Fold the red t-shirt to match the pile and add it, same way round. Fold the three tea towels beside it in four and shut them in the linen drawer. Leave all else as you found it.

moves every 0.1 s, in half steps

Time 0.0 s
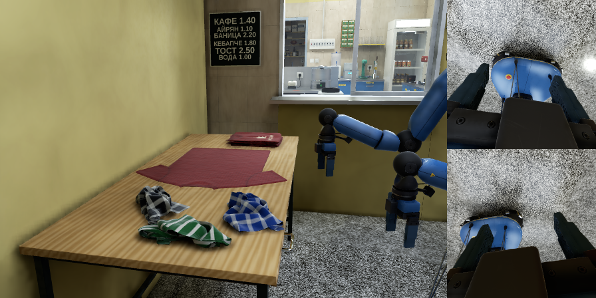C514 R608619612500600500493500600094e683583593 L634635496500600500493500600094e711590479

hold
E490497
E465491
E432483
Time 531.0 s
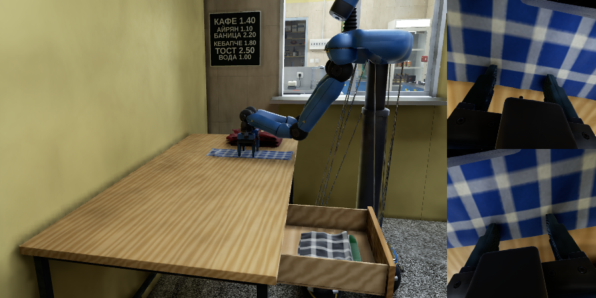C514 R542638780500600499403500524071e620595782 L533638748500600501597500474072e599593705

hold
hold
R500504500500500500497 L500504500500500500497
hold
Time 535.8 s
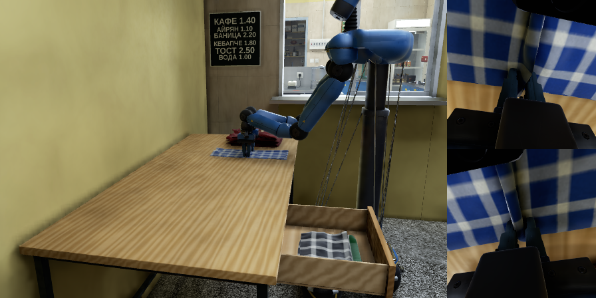C514 R541638780500600500403500524014e620595782 L533638748500600500597500475013e599593705

hold
R502506500500500500497 L500504498500500500497
hold
R502506500500500498497 L500504500500500500497
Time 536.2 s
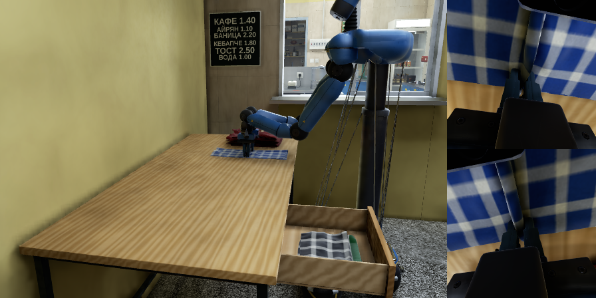C514 R541638780499600499403499524011e620595782 L533638748500600500597500475006e599593705

hold
L500504500500500498497
hold
R502506501500500500497
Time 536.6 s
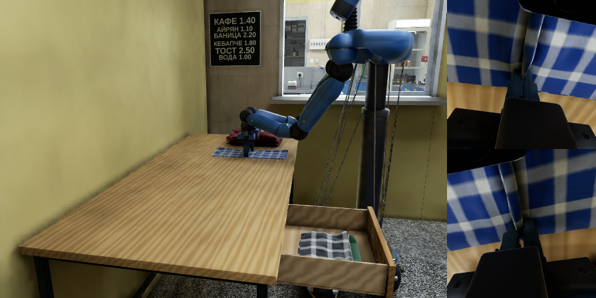C514 R541638780499600499403499524008e620595782 L533638748500600500597500475004e599593705

R502506501500500500507
R502506500500500498497
L502504500500500500507
hold
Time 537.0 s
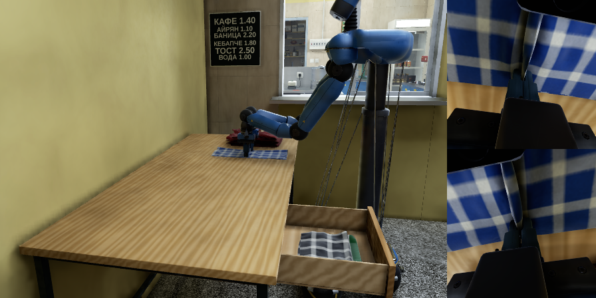C514 R541638780499600499403500524005e620595782 L534638748500600500597500475004e599593705

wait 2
R500506502
hold
R500506502502500500507
L500504498
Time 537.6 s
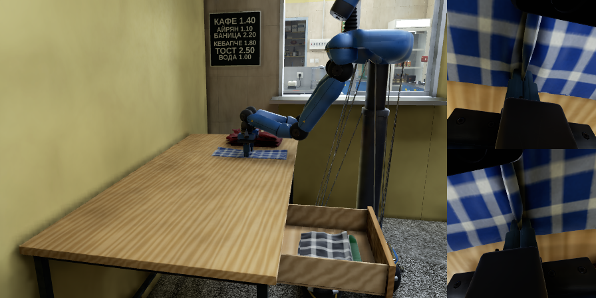C514 R541638780500600500403500524004e620595782 L534638748500600500597500474004e599593705

hold
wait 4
R502506501500500500492 L500502500500500500492
R502504501 L500500500
R500498502 L500496500
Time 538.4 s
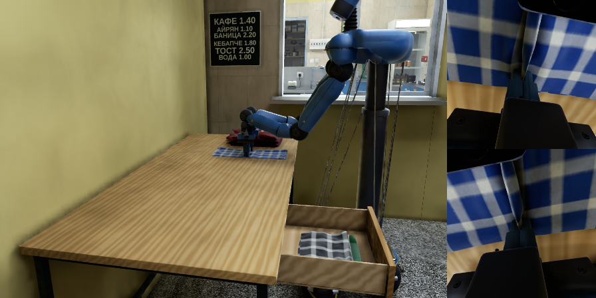C514 R542638780499600500403499524004e620595782 L534638748500600500597500474004e599593705

R500494500 L500490500
R500486500501500504500 L500484500500500502500
R502478500502500508500 L500480500501500506500
R502472500502500510500 L502474500502498510500
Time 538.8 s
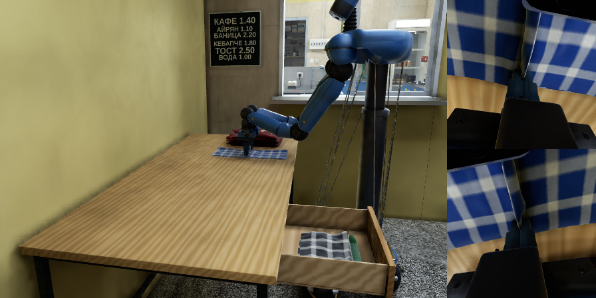C514 R542634780496600500403496524003e621596782 L533634748497600501597503475004e599593705

R500468500503498512500 L502466500503498512500
R500462500505498513500 L500462500503498514500
R500456500505500513500 L500458500503498514500
R500452500503500514500 L500454500501500512500
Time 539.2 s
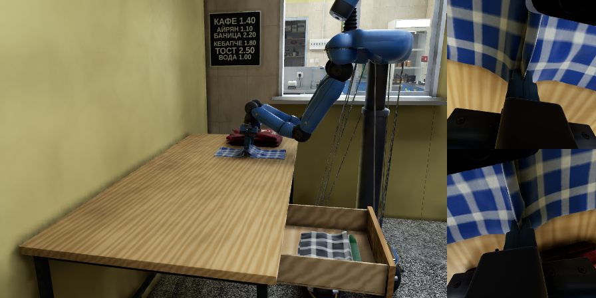C514 R541625780486599504404485524003e624597781 L534625748487599503596513476004e602595704

R500454500503498512500 L500454500501500512500
R500464500504498509500 L500462500502500508500
R498476500 L500476500501500506500
R498488500500500502500 L498488500
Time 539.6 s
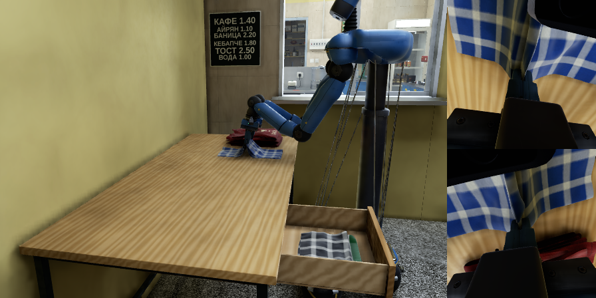C514 R541618780480598505405479522003e624597781 L534618748481598504595519476004e603595704

hold
hold
R502500500
hold
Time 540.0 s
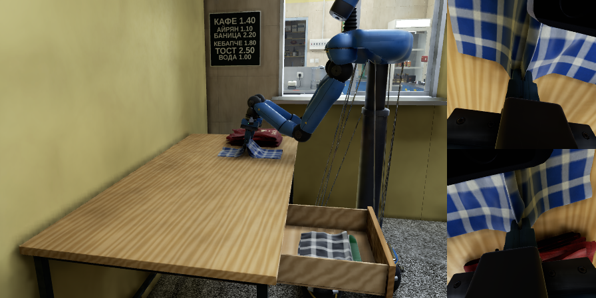C514 R541618780480598505405479522003e624597781 L533618749482598504595519476004e603595704

hold
R500500498 L501500498
R501500498
hold
hold
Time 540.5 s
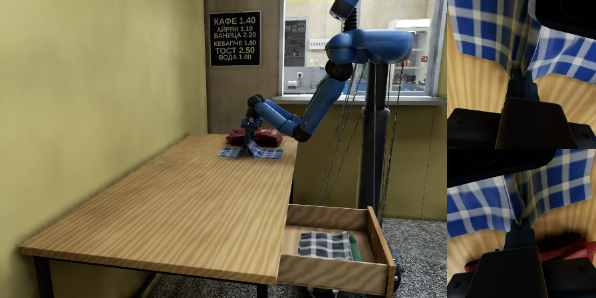C514 R542618780480598505405479522003e624598780 L533618748482598504595519476004e603595704

hold
hold
R500492498501500504500 L500492500500500502500
R500482498501500506500 L500482500501500506500
R500468500502502510500 L500468500502500510500
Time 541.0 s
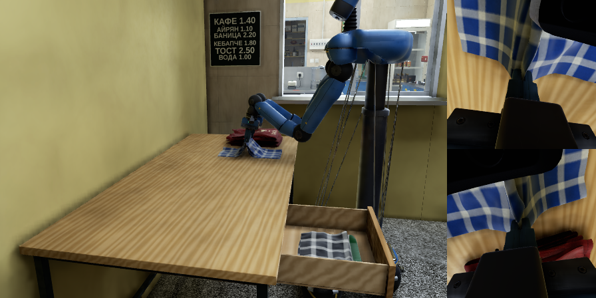C514 R541616780477597506406476522003e625598780 L533615748479598505595522476004e603595704

R500456500501502514500 L502458500503502514500
R498452499501502514500 L500452498502502516500
R498450499504502516500 L498450499502502518500
R496450499504502516500 L496450501504502518500
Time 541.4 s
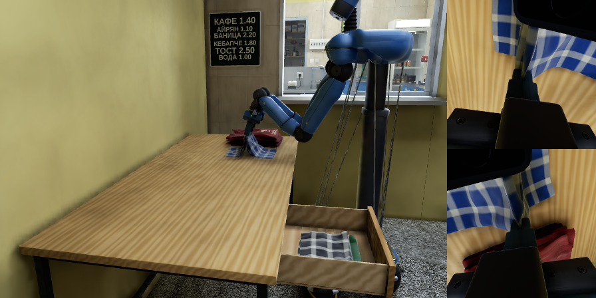C514 R541605779466594508409465523003e625598780 L533605748467594508591534476004e604596704

R494452499504502516500 L496452499504502516500
R493452498502502516500 L495452497502502516500
R493454498502502516500 L495452497502502518500
R491454498504502516500 L495454497502504518500
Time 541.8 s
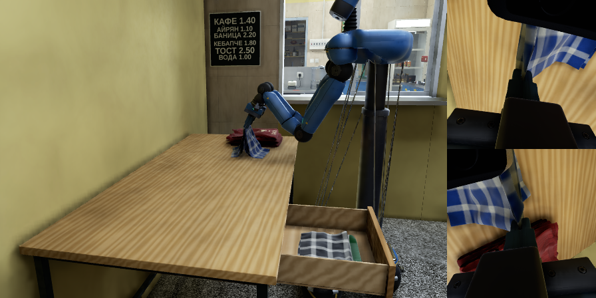C514 R539595779455589511414454524003e624597779 L532594747456589510585546475004e605596705

R489454498504502518500 L495456495502502516500
R487456497504496516500 L491456496504496516500
R482458494503490514500 L486456495504490516500
R469458491503486514500 L480458493505486513500
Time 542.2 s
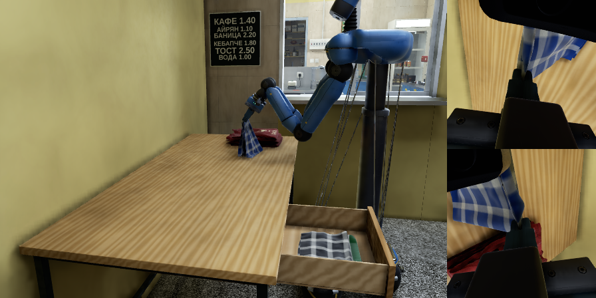C514 R536585778445583511419444519003e622596778 L530585746445583510581556480004e604595706

R458458489503482514500 L472458488505482513500
R452460487505482511500 L465460484503482512500
R449464485505482511500 L463466484503482512500
R460474487502486510500 L472474488504486509500
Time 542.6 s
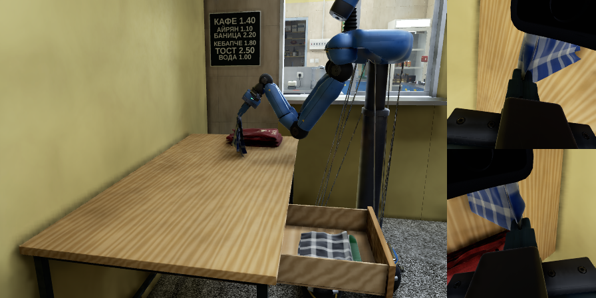C514 R525577775437578505423437506003e615592777 L522577743437578505577563492004e600592709

R476484493501492506500 L484482492503492505500
R491490496
hold
R500500500500500502500 L500500500
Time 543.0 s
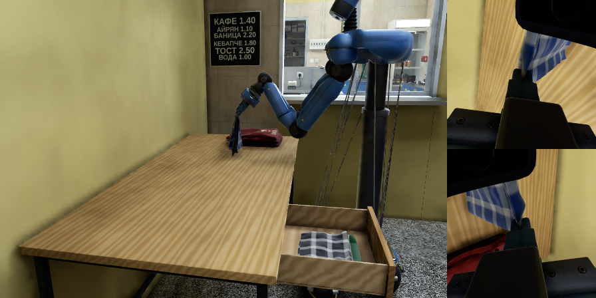C514 R523575775436577504424436504003e613590777 L521575743436577504577564494004e599591709

hold
hold
hold
hold
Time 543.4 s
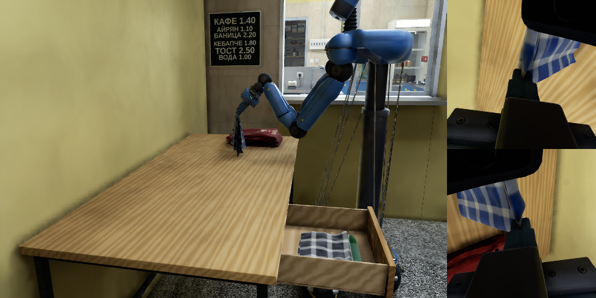C514 R523575775435576504424435504003e613591777 L521575743436577504577564494004e599591709

R502498500
hold
hold
hold
